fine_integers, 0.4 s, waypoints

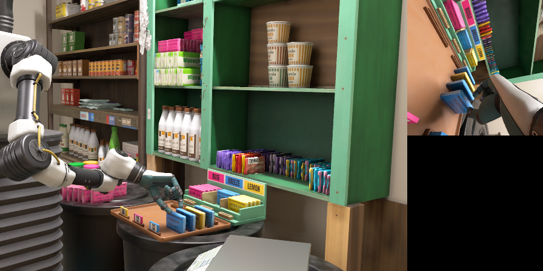R 330 -468 718, 9 -61 -79, 94 -20 27, 14, tips 15 26 124, 15 68 125, 7 43 74, -10 40 66, -22 39 60. Base. Camera -635 -1417 1087, 75 65 -11, 66 -75 2
32991,-46820,71758,20307,15055,-4034,1410,1500,2636,12447,1494,6761,12541,663,4331,7398,-962,4049,6592,-2163,3879,5996,0,0,0

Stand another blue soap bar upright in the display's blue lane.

32890,-46812,70488,20324,15057,-4052,1417,1513,2584,12449,1454,6705,12532,657,4343,7421,-962,4049,6599,-2148,3881,6008,5,6,-1
